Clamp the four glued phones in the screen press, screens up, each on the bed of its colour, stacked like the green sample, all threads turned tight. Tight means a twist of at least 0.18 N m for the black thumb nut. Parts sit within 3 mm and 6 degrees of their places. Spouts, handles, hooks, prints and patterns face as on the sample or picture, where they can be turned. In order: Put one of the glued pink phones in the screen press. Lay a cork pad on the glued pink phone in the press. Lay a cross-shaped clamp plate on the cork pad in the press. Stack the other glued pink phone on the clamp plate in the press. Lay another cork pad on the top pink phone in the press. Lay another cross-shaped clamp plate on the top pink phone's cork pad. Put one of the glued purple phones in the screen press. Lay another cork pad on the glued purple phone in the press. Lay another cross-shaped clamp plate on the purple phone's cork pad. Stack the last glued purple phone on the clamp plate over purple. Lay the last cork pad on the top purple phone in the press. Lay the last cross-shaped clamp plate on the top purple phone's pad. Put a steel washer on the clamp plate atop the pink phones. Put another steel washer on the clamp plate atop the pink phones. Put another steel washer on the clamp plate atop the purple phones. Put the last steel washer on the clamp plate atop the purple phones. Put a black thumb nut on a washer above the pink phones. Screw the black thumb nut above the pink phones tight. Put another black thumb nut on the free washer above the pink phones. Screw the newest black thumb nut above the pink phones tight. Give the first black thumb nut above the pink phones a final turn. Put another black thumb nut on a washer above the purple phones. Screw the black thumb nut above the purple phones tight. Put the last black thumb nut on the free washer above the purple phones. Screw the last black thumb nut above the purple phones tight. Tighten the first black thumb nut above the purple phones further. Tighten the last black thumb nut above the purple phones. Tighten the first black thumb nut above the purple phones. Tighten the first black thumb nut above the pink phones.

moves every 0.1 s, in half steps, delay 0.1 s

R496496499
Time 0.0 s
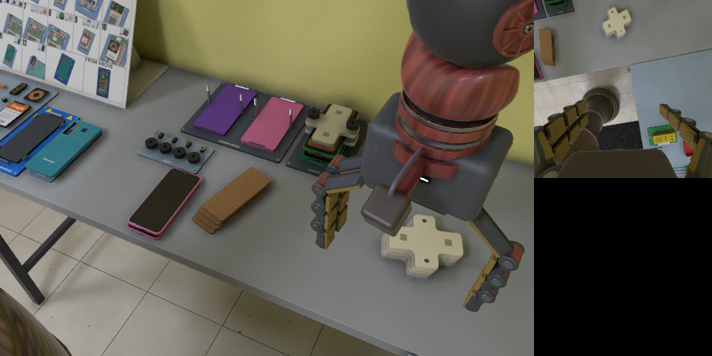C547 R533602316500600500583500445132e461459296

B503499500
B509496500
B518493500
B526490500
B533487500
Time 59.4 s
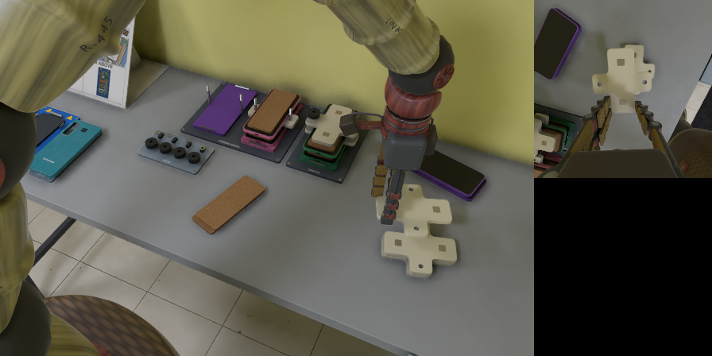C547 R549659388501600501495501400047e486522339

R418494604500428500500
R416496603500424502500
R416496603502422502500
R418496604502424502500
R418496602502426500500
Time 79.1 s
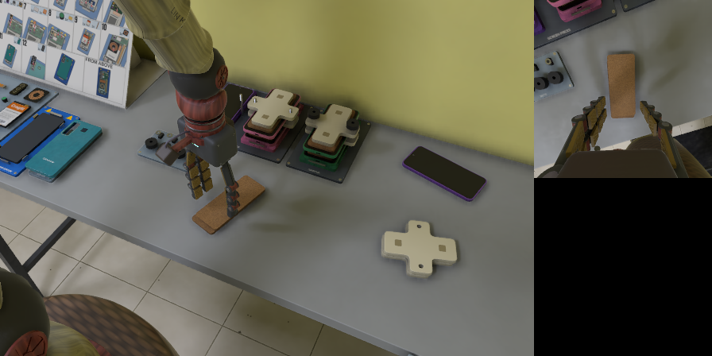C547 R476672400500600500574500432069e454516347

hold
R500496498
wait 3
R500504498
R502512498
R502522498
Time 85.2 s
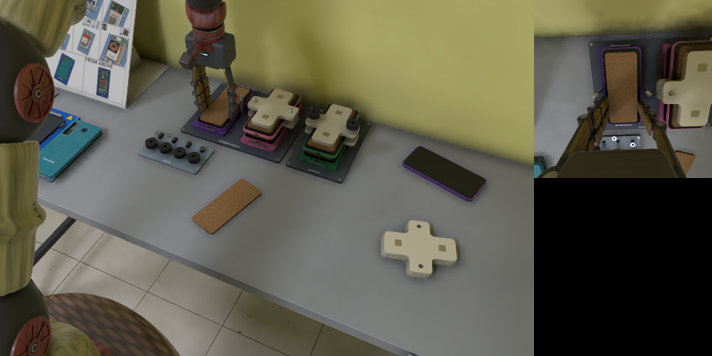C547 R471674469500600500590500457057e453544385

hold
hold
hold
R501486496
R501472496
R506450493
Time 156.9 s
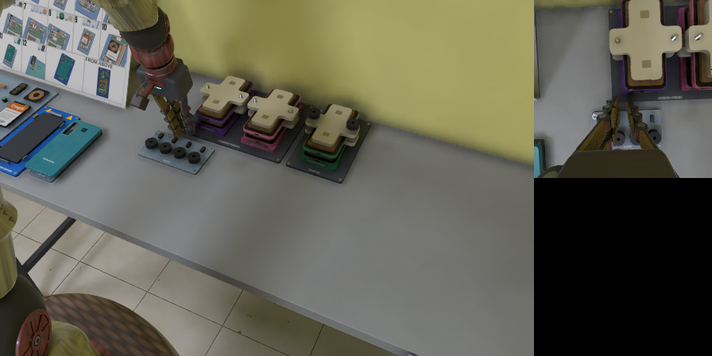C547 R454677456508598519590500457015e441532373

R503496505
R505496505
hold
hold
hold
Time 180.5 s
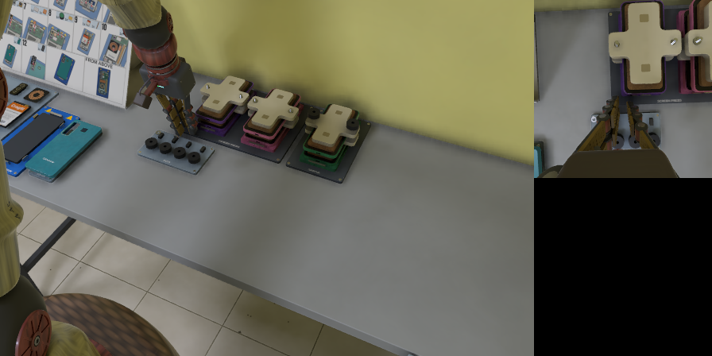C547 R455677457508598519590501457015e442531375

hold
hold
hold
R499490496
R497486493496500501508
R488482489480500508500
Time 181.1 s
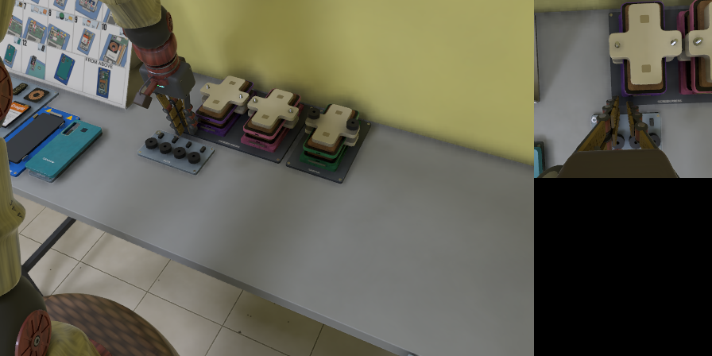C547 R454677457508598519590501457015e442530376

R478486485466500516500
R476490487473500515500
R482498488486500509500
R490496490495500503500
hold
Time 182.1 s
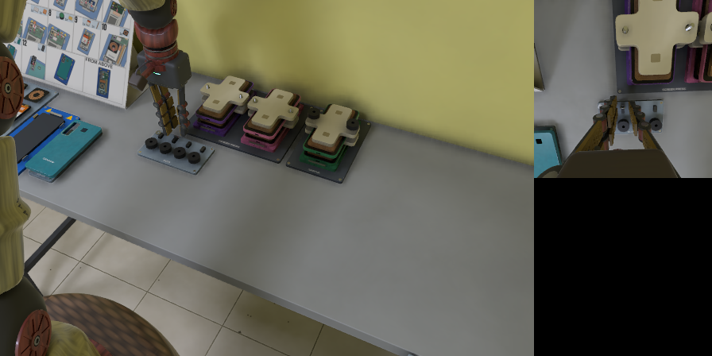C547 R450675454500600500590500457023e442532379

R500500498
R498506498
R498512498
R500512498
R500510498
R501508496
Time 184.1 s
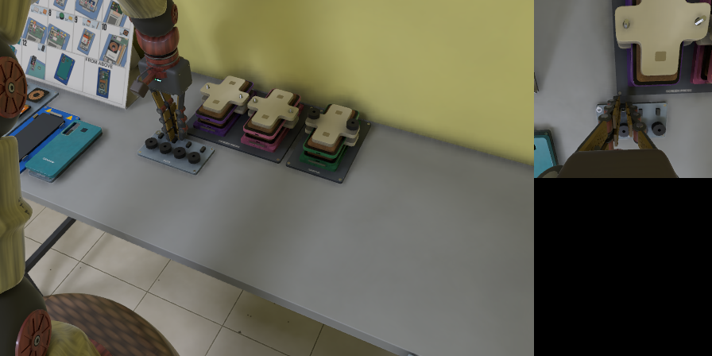C547 R450679454500600500590500457011e442534381

R501486496502500498500
R499484494516500491500
R498486489531500486500
R495488485534500484500
R493492486527500487500
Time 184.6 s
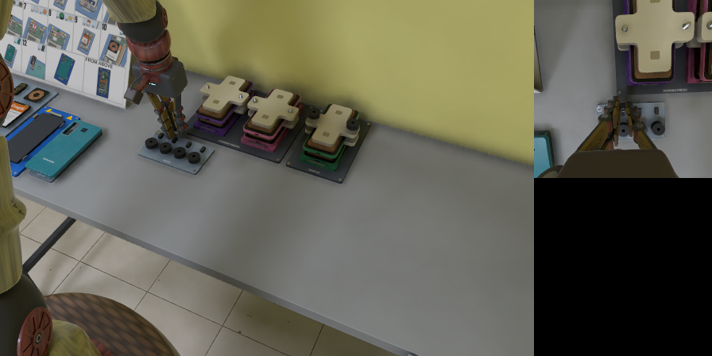C547 R450676454506599514590500457011e440530376

R495500493516500493500
R498504498
hold
R501500496
hold
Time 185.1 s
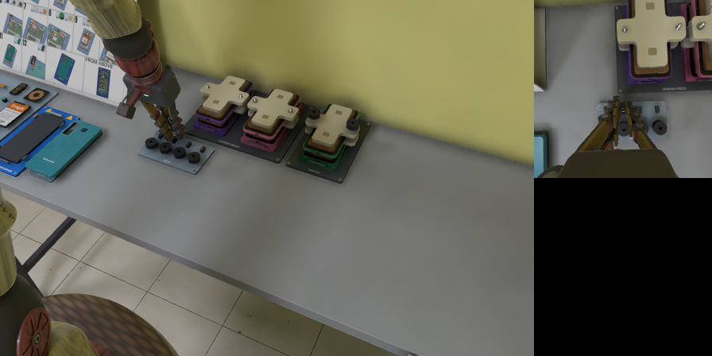C547 R449677452510597523590501457011e438527372

R499500496500500500506
hold
hold
hold
hold
R500494498
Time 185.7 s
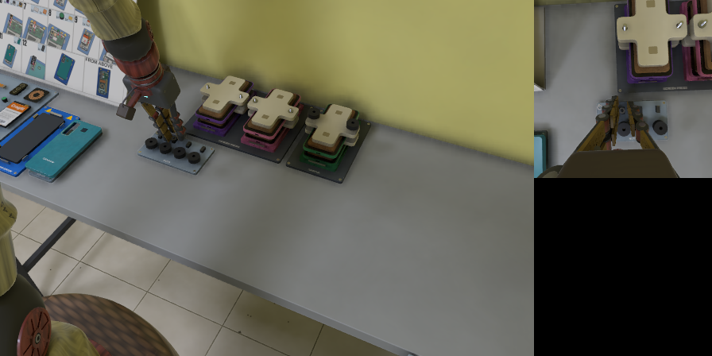C547 R449677452510597523590501457017e438527372

hold
R500492498
R501492496498500500500
R501492494487500505500
R498496489475500511500
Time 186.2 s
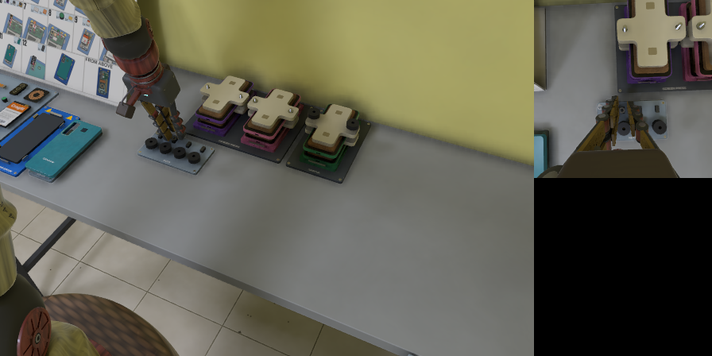C547 R449676452510597522590500457017e438527372

R497498493468500516500
R499502494470500516500
R501498496482500511500
hold
hold
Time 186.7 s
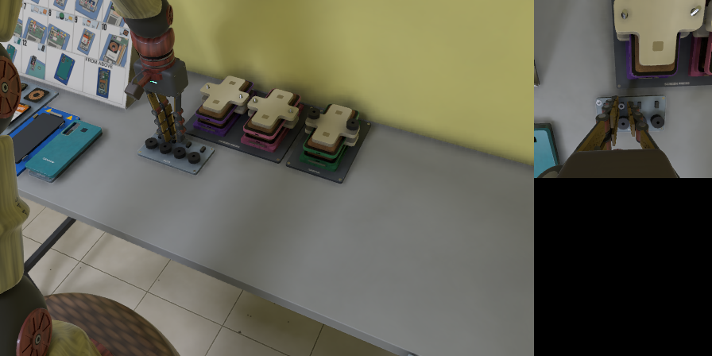C547 R448677451500600501590500457017e441531378

R499496496500500500500
R500498498
hold
hold
R500496498500510500500
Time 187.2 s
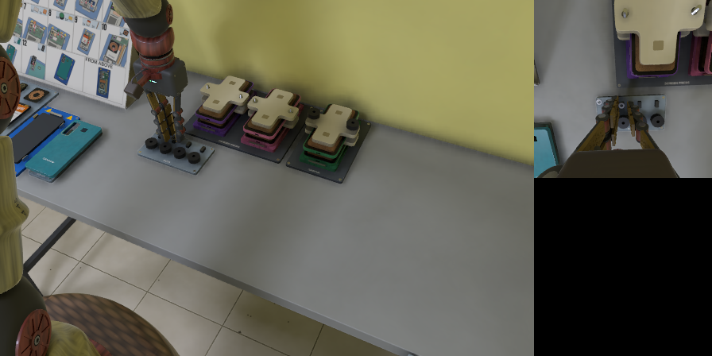C547 R448677451500600500590500457017e441532379

R498498498500518500500
R498502498500516500500
R498504498
R500502498
hold
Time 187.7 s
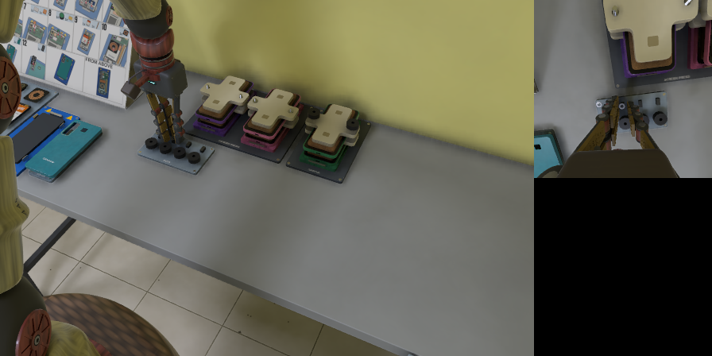C547 R448678451500600500586500449017e441532379

R500496498500500500492
hold
hold
hold
hold
hold
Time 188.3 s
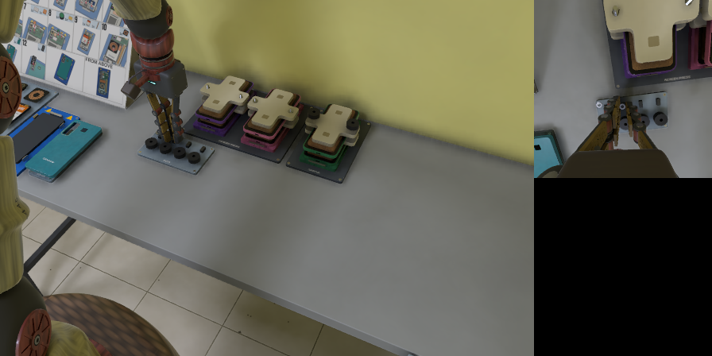C547 R448678451500600500586500449009e441532379

hold
hold
R500486498
R500472498
R500448498
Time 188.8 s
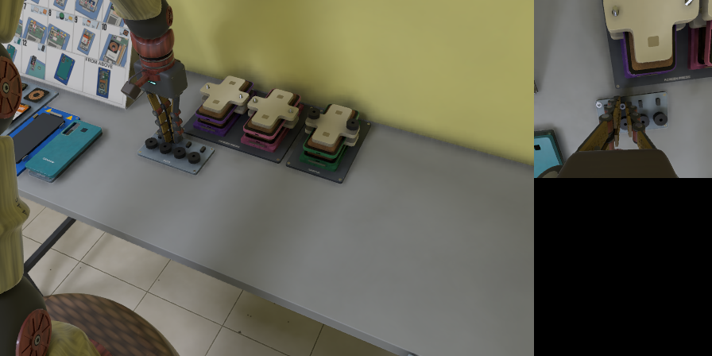C547 R448678451500600500586500449009e441532379

R503430496
R513420505502498500500
R528424514500496500500
R554450527500494500500
R576480540498494500500
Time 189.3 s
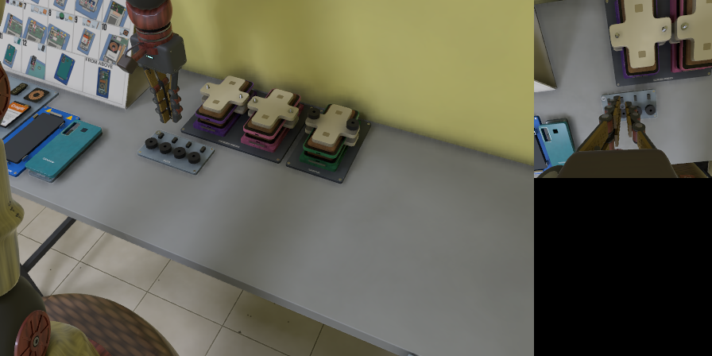C547 R450662452500600501587500450009e442525372

R589498546500494500500
R590500549500494500500
R589496544500492500500
R587496542
R582500541502496498500
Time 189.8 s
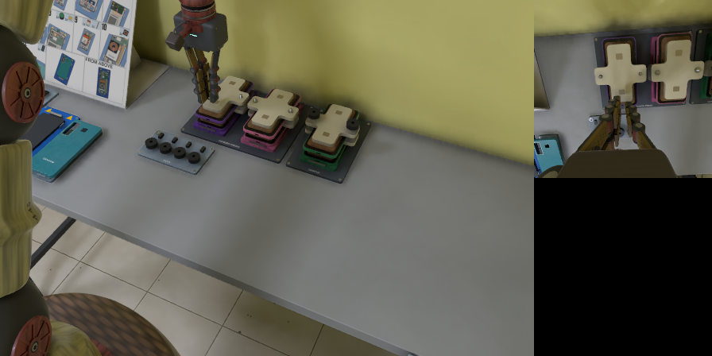C547 R471660464499600500590500455009e452532379

R571506535
R545512521
R519516508
R502510498
hold
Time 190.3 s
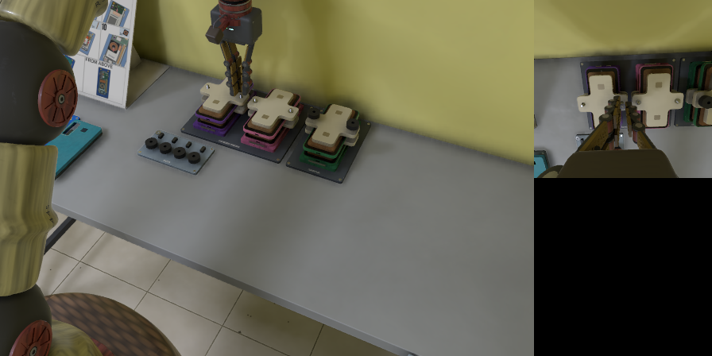C547 R485663472500600500590500457009e459540384

hold
R500496498
hold
hold
hold
R501498496
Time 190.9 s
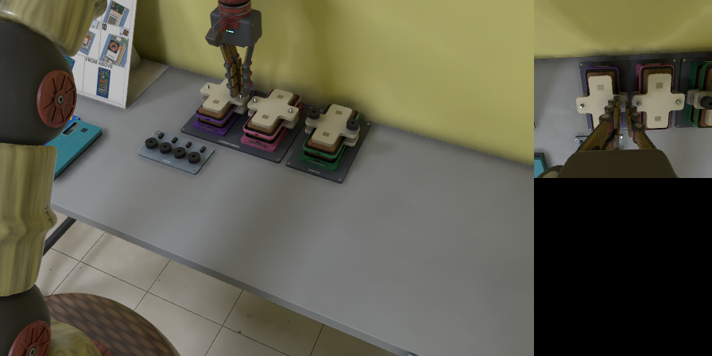C547 R485663472500600501590500457009e459540385

R500502498
R500504498
R500504498
hold
R501500496
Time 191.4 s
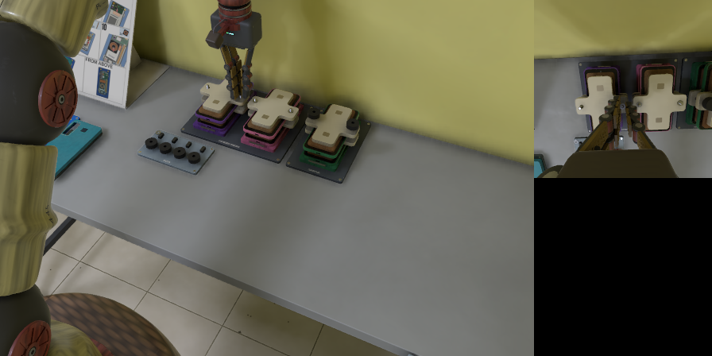C547 R485664472500600501590500457009e459541385

R501502496
hold
R500502498
hold
hold
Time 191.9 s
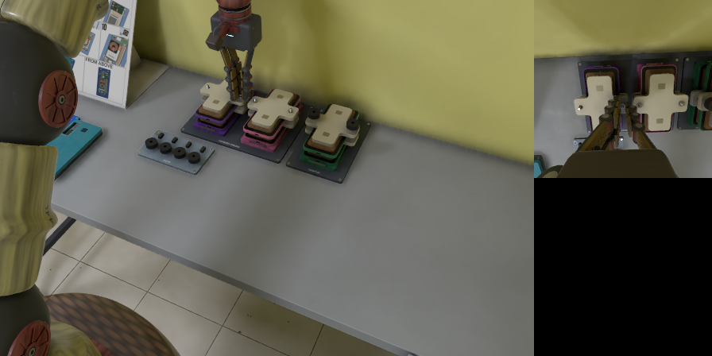C547 R485666472500600500590500457009e459541385

hold
R501494496500500500510
hold
hold
hold
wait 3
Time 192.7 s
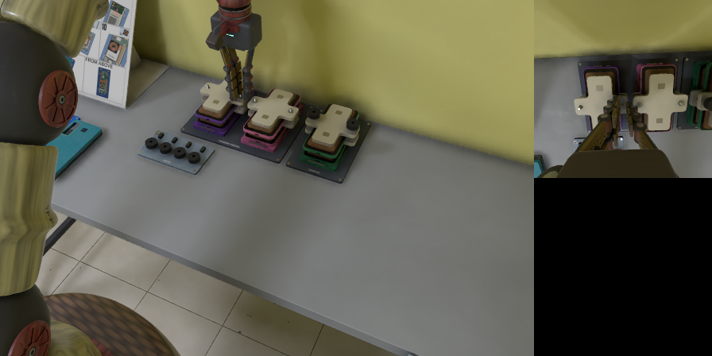C547 R485665472500600500590500457015e459541385

hold
hold
R498496498
R498496500
hold
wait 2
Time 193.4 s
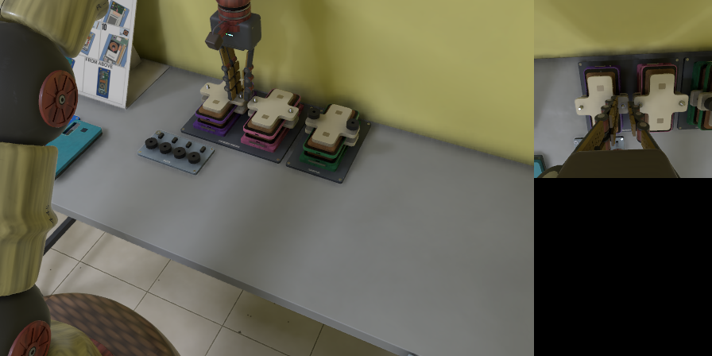C547 R485665472500600500590500457019e459541385

R501488496
R499476496
R489460494
R475452491
R446462483504500499500
R422480474507500497496
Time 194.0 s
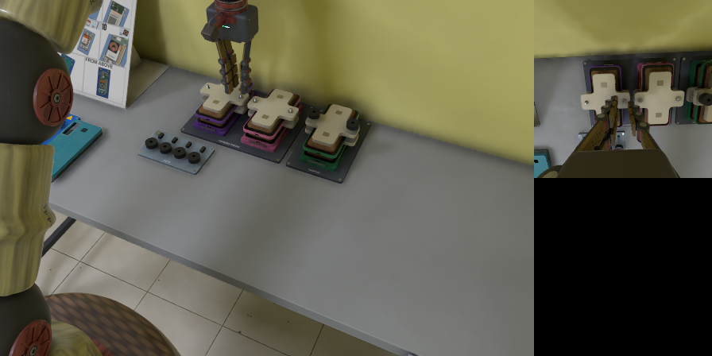C547 R482659472500600501590500457019e457538383

R408496469514500493500
R408498471518500491500
R408498471522500490500
R408496471525500489500
R408496471525500489500
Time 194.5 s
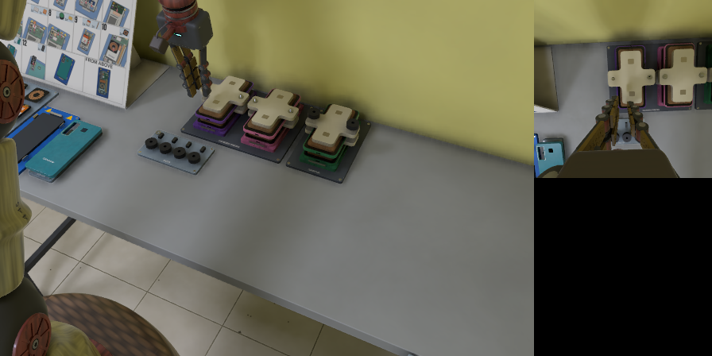C547 R463658466505599511590500457017e445526373

R412502472523500488500
R433528478520500492500
R456556485516500493500
R479572492509500498500
R493570496
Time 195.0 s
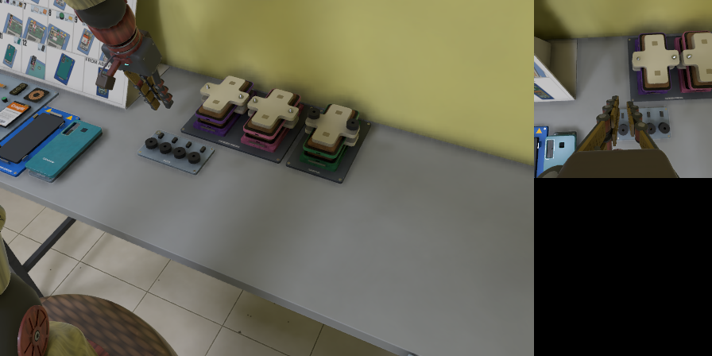C547 R443661460515594530590500457015e433522366

R501552496502500500500
R503532495
R501510496
hold
hold
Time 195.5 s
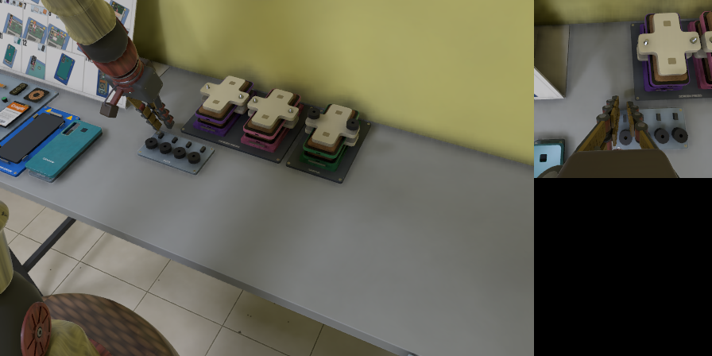C547 R441675460516593533590500457015e432529371

hold
hold
R501500496
R501504496
R500508498
R500506498
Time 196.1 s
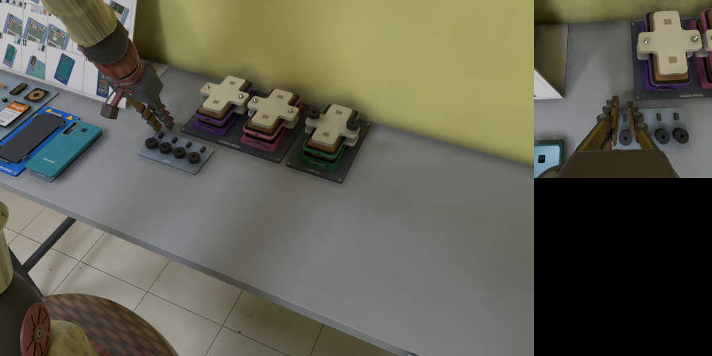C547 R441676460516593533590500457015e432530371

hold
R501502496
hold
hold
R505502497
R508500500
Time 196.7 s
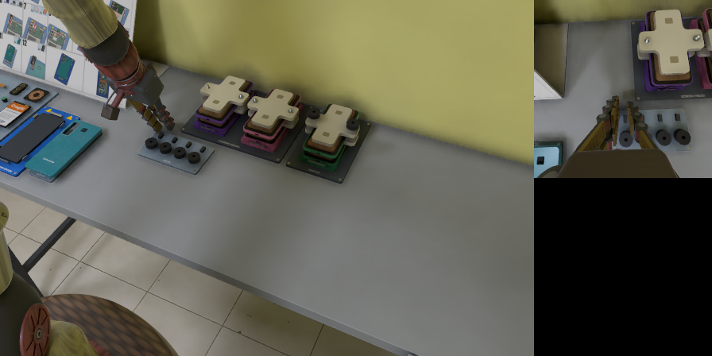C547 R441677460516593533590500457015e432531372

R510502500
R510502500
R509502496
R510500492
R510500490
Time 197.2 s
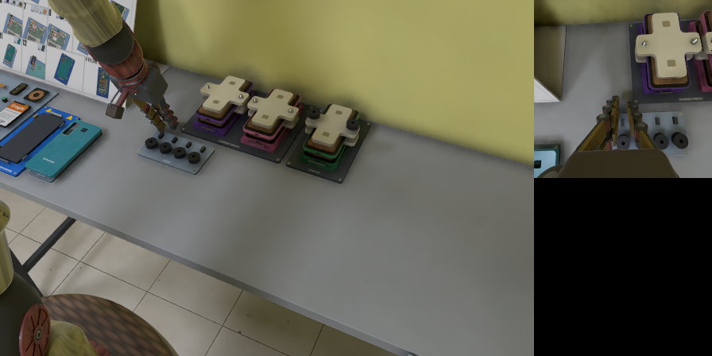C547 R444677461515593533590501457015e433531372

R510502490
R508502491
hold
hold
hold
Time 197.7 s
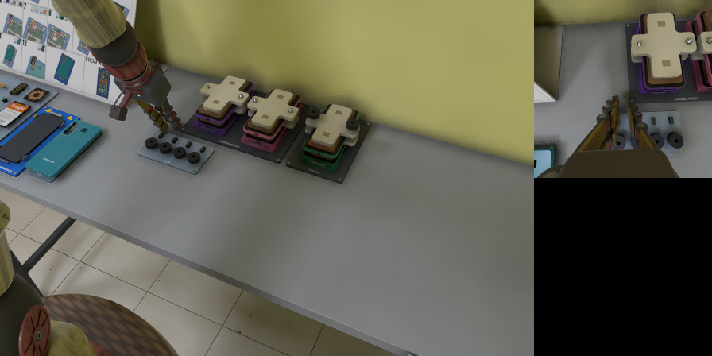C547 R445677460515593533590501457015e434530372

hold
R501496496
R501492496
R504490503
R507490507
R508494510
R507498507
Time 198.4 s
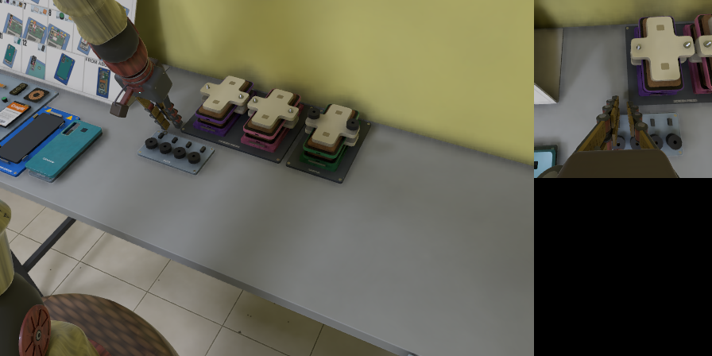C547 R446676460516593533590500457015e434530372

R503498505
R502496500
hold
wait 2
R500500498
R500504498
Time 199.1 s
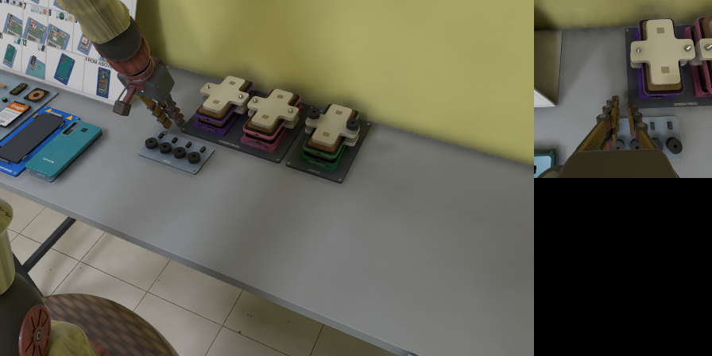C547 R447676462516593533590500457015e435530373

R501508496
R501506496
R499502496
R497498493
R496498491
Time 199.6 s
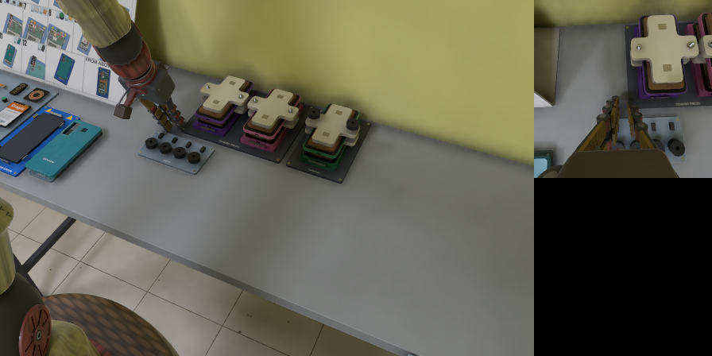C547 R447678462516593533590500457015e435532374

R498498491
hold
hold
hold
R500496492
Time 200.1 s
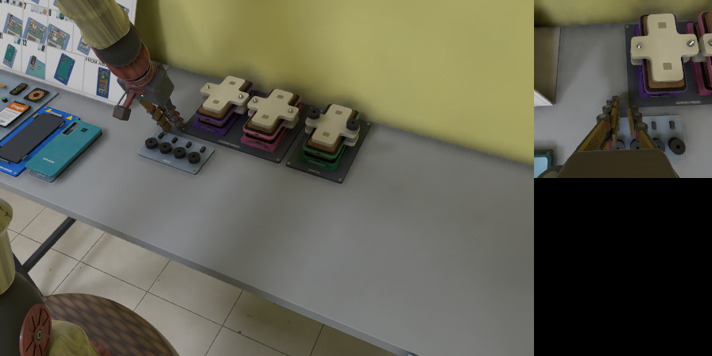C547 R446678461516593533590500457015e435532373

hold
R498494491
R497494493
R497492493
R499492494498500502500
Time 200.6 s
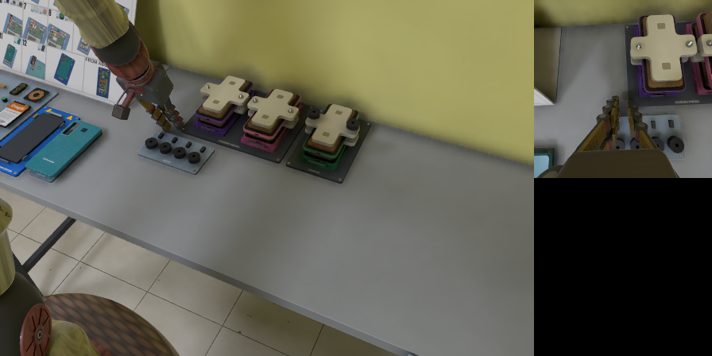C547 R446677461516593533590500457015e434531372

R501492494491500504500
R503496496484500509500
R502498498480500510500
R500500498480498510500
R499496496486498507500
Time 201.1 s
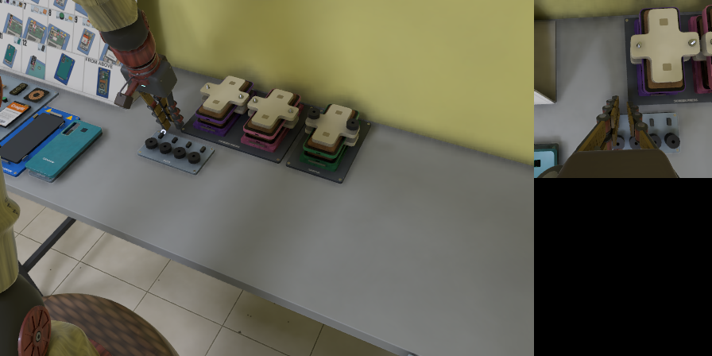C547 R446677461512596524590500456015e436530376

R497494493
R498496489
R498498491
R499500494
R499498496
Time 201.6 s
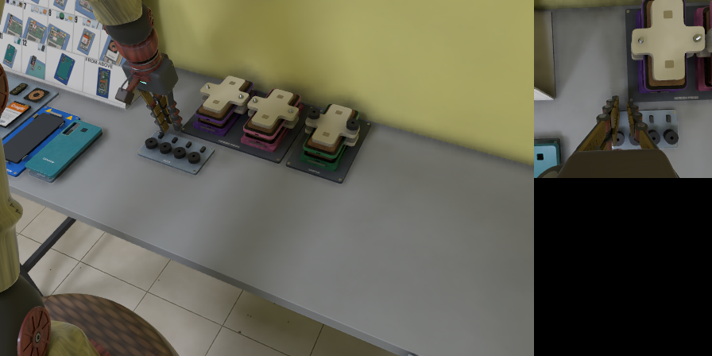C547 R446677460508598518590500457015e437531377

R499496496
R499496494
hold
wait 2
R500498498
hold
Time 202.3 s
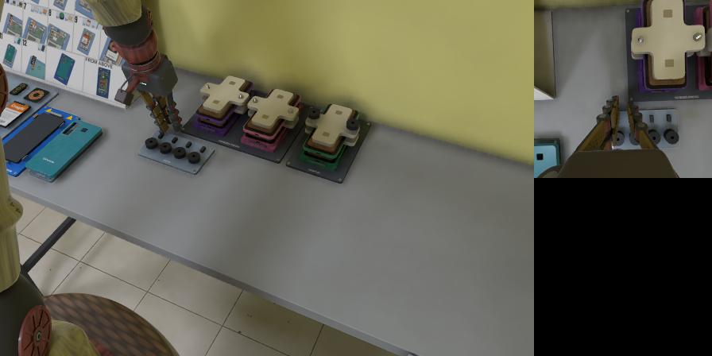C547 R446677459508598519590501457015e437530377

R502496500
R504496503
R505496507
hold
R502496500
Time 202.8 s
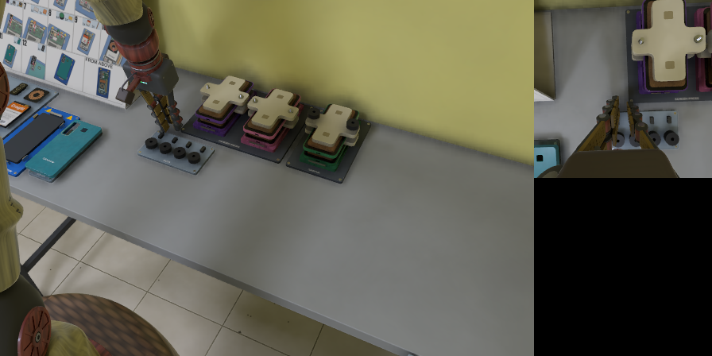C547 R446677460508598519590500457015e437531378

hold
hold
R501490496
R497486495496500501508
R487482491482500509500
R476484487468500516500
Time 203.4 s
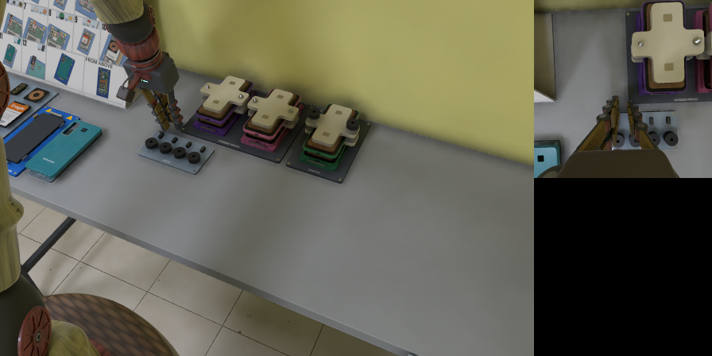C547 R446676460508598518590500457015e437531378

R476490487473500515500
R482498490484500509500
R491498492
hold
hold
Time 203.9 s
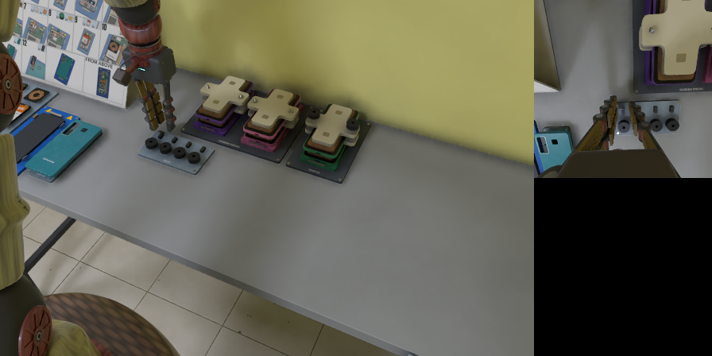C547 R441675459500600500590500457023e438534381

hold
R500498498
hold
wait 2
R498500498
R498504498
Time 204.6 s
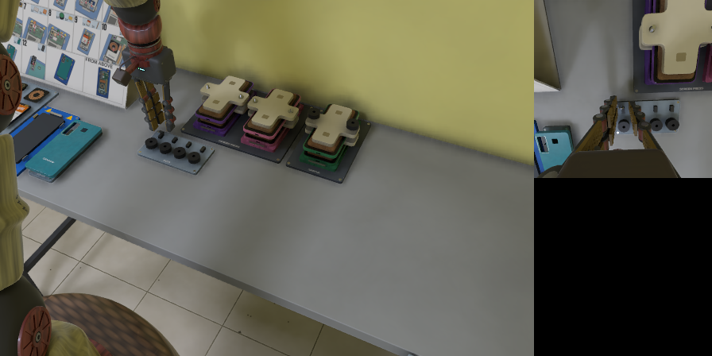C547 R441675458500600501590501457023e438534381

R498510498
R500510498
R501510496
R501508496
hold
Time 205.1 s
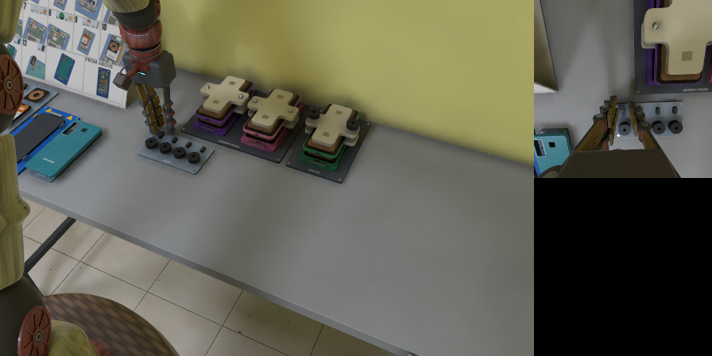C547 R441678458500600500590501457023e438535383

hold
hold
R500496498500500500486
hold
hold
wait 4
